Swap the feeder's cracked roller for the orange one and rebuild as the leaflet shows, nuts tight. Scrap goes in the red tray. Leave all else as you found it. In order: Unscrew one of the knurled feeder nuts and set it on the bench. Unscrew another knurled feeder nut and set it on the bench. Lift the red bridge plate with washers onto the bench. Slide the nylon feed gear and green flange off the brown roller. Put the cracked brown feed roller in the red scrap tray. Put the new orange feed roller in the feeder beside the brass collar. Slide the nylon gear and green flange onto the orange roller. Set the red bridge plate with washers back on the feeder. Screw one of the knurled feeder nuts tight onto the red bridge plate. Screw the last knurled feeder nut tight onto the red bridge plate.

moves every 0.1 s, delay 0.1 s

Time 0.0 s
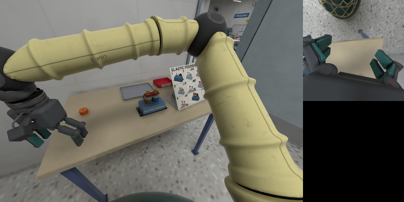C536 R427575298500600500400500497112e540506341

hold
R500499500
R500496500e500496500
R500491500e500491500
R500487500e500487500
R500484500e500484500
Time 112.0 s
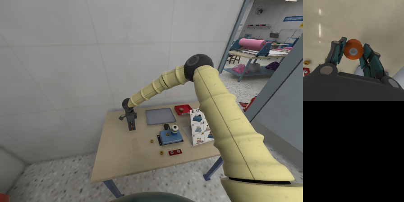C536 R465664390499600501481499598048e554533356

R555483492e547478489
R555484492e549481487
R556485492e549482485
R557486491e549485483
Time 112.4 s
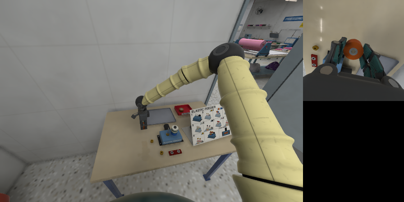C536 R489657387499600501481499598048e576524350

R556485491e550486481
R556487492e549488479
R556488492e548490477
R556489492e548492476
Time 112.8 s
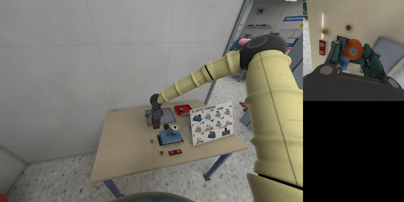C536 R514651383499600501481499598048e598518341

R549492493e542495478
R541496494e533498482
R527501496
R514504498
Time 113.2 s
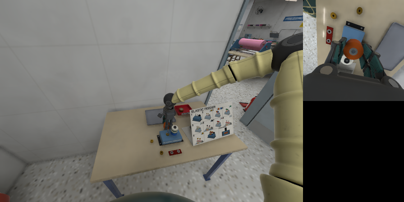C536 R531650380499600501481499598048e613517333

R506503499
hold
hold
hold
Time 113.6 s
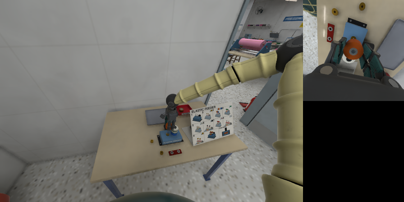C536 R533651380500600501481499598048e614517333

R499500500
R499502500
R499504500
R499505500
R499505500
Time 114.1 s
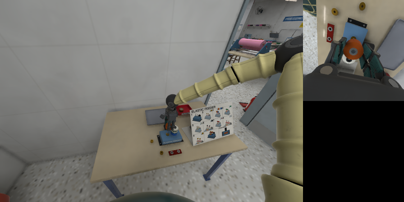C536 R533652380500600501481499598048e613518334

R499505499
R499505499
R500504500
R500504500
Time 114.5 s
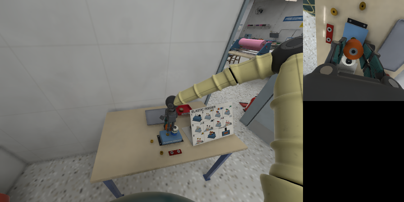C536 R533654380500600500481500598048e613519335

R500504500
R499504500
R499504500
R500504500
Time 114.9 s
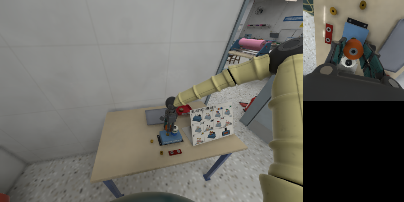C536 R533656380500600501481500598048e612520336

R500503500
hold
hold
hold
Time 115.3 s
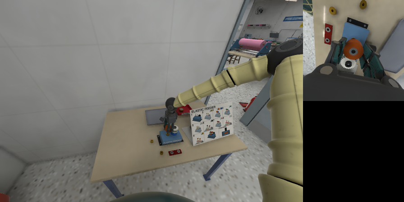C536 R533658380500600501481499598048e612521336

R499507499
R499514499
R499520500
R499522499
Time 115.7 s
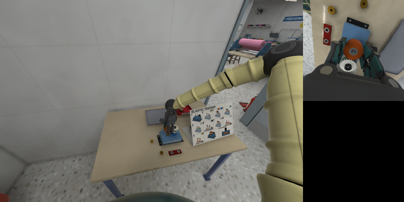C536 R533663380500600500481500598048e610524338

R500521499
R499518500
R499513500
R500507499
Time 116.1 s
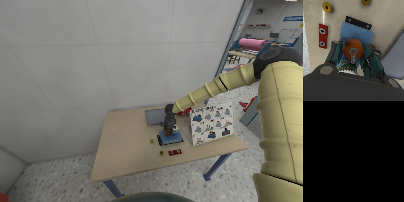C536 R533671380500600500481500598048e608528342

hold
R499500500
hold
hold
R500500500
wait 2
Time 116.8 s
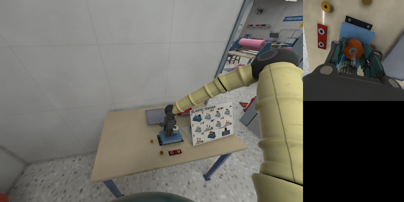C536 R533672380500600501481500598048e608528342

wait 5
R500500500500500500520
hold
hold
hold
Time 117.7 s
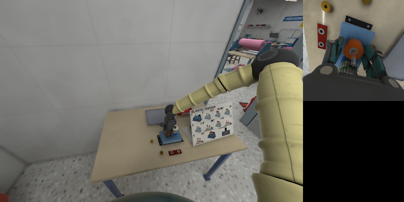C536 R533672380500600500481500598068e608529342

R500499500
R504496501
R510492501
R515488502
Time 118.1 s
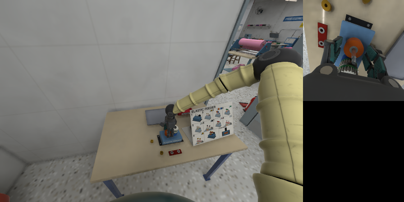C536 R535670380500600501481499598068e611528340

R518486503
R520485503
R519485503
R514488503
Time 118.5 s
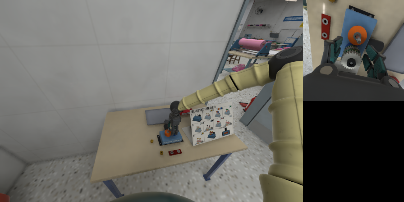C536 R543664382500600501481499598068e619525334

R510492502
R505496501
hold
hold
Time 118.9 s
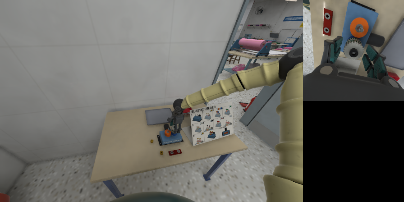C536 R546661383500600501481499598068e622524332

R499500500500500500462
hold
hold
hold
hold
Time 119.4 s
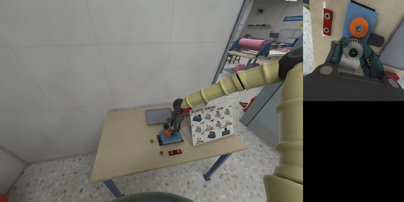C536 R546661383500600501481499598048e622525332

hold
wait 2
R500492499
R500485499
R500481499
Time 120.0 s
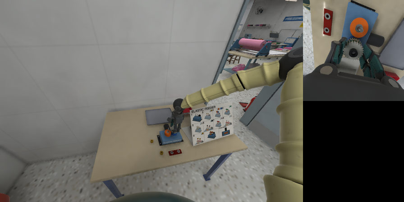C536 R546659382500600501481499598048e623523330

R498480500
R492480499
R485483498
R474491496
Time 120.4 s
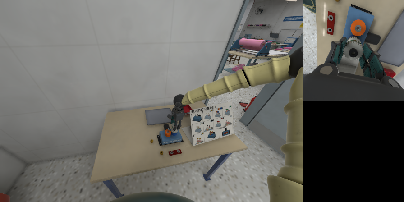C536 R544651382500600501481499598048e622519328

R468502494
R475510495
R488512498
R497508499
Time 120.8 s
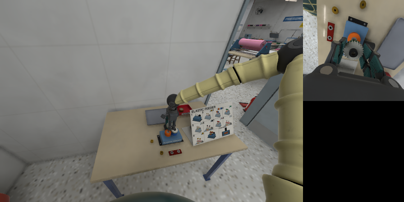C536 R534652380501600500481500598048e614519334

R500503499
hold
hold
hold
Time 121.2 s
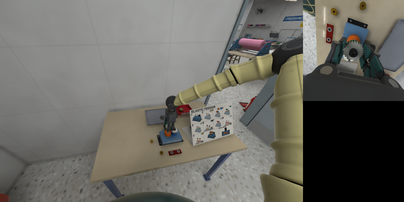C536 R533654380500600500481499598048e614519334

hold
R500501500
R499503500
R499504500
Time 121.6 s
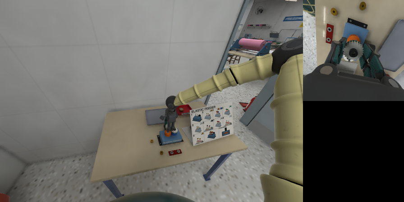C536 R533654380500600500481499598048e613520335

R500504500
R500504500
R499504500
R499505500
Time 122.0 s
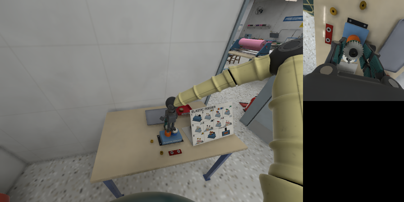C536 R533656380500600500481499598048e613521336

R499505500
R500505500
R500504499
R500504499
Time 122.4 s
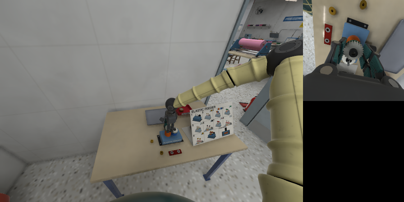C536 R533659380500600500481500598048e612522336

R499504500
R499503500e495499502
R500501500
hold
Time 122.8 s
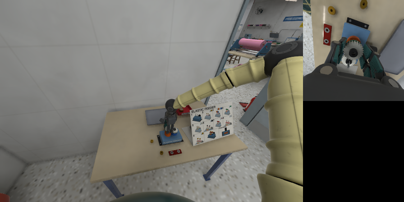C536 R533661380500600500481500598048e611522337

hold
R500506500
R500512500
R499515500
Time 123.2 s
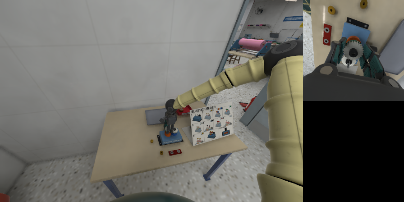C536 R533662380500600500481500598048e610523338

R499513499
R500510499
R500506500
hold
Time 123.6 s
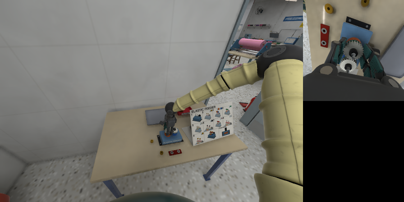C536 R533668380500600500481500598048e609526340

hold
R500500500
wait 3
R500500500500500500518
hold
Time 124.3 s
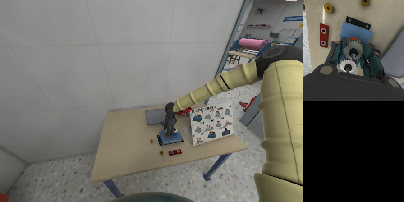C536 R533668380500600500481500598050e610526340

hold
hold
R499498499
R499493499
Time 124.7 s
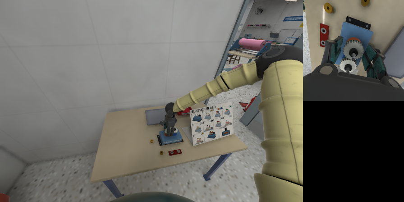C536 R533667380500600500481500598066e610526340

R499487499
R499480500
R499475500
R500472500
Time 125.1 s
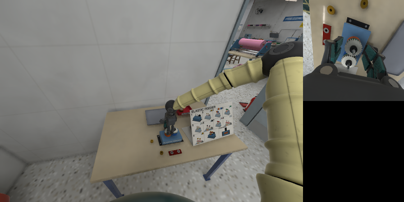C536 R533659380500600501481499598066e612522337

R501473498500500500482
R503478491
R507487482
R513499470
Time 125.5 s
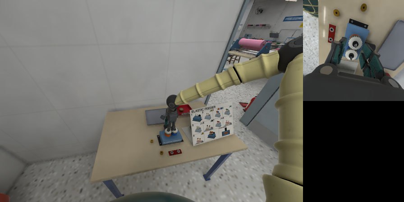C536 R535650376500600501481499598048e617516330

R516512461
R518525458
R516536461
R513544467
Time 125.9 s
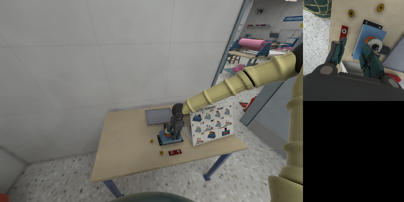C536 R542660359500600501481499598048e621517328

R509547475
R506547484
R503540491
R501528496
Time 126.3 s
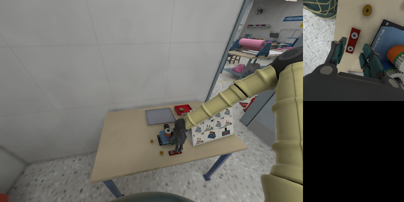C536 R545680351500600500481500598048e618528336

R501517498
R500507499
hold
hold
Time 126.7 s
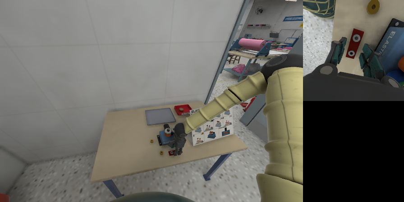C536 R545685350500600500481499598048e618532338

R500500500
R500503500
R500511501
R500516501
R500515500
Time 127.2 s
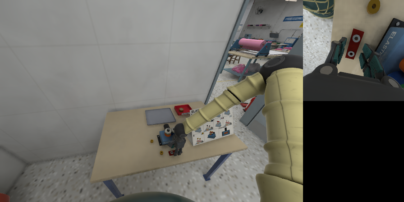C536 R545688351500600501481499598048e617535341

R499509500
R499504499
hold
hold
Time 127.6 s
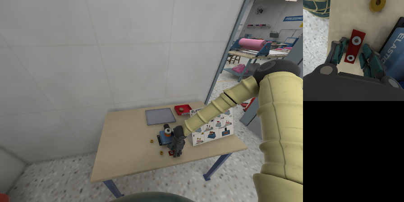C536 R545692351500600500481500598048e616537342

R500500500500500500467
hold
hold
hold
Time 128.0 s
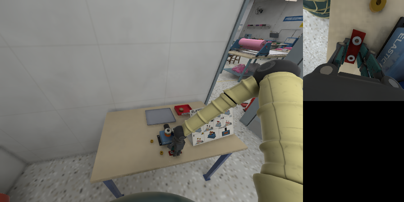C536 R545692351500600500481500598031e616537342

hold
hold
R500495500
R500489500
R499478501
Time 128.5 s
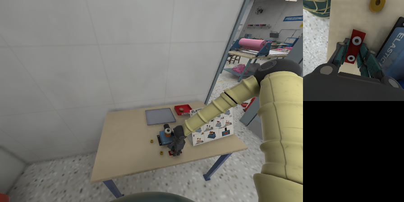C536 R545690351500600501481499598031e617535340

R499468502
R498457507
R497451514
R495451523
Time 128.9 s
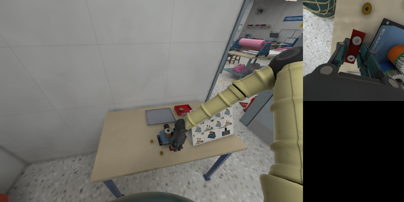C536 R545672354500600501481499598031e619522332

R494455532e506481484
R492461540e504490491
R491469543e499496498
R492479541
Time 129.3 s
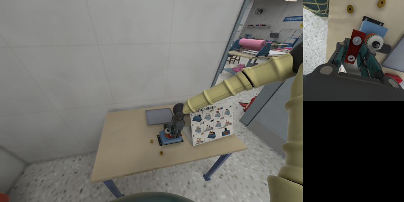C536 R542655370500600500481500598031e620516328

R493488534
R495498523
R497505512
R499505504
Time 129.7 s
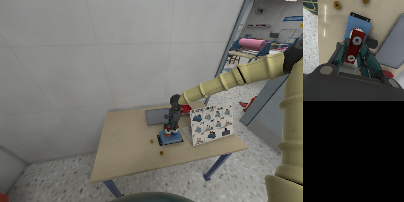C536 R540653381500600500481500598031e618519331

hold
hold
hold
hold
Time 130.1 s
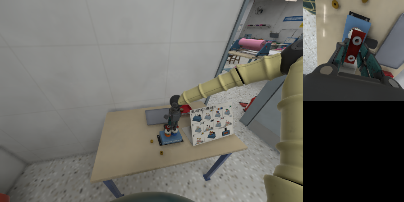C536 R540653381500600501481499598031e618519331

R500501500
R500503500
R500505500
R500505500
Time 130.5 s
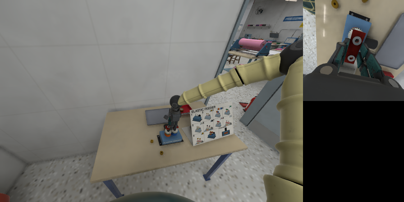C536 R540655381500600500481500598031e617519332

R500505500
R500504500
R499504500
R499504500500501500500
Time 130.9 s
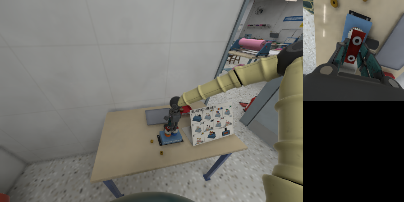C536 R540657381500600500481500598031e617521333

R499505500
R500505500
R500504499
R500504499
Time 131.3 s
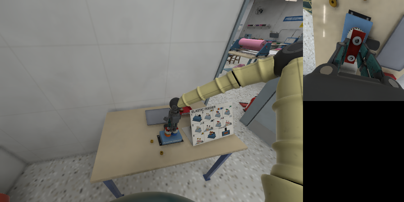C536 R540659381500600500482500598031e616522334

R499505500
R499505500
R500503500
R500501500
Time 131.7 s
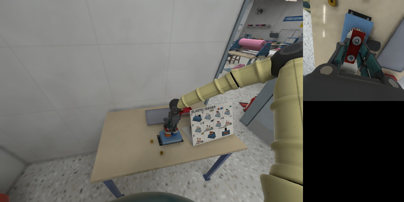C536 R540661381500600500482500598031e616523335

hold
hold
R500501500500500500510
hold
hold
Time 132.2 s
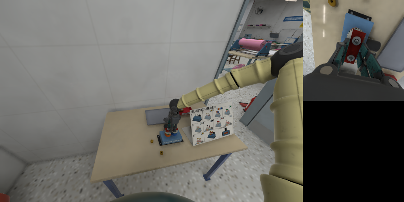C536 R540661382500600500482500598040e616523335

hold
R499498499
R500493499
R500487499
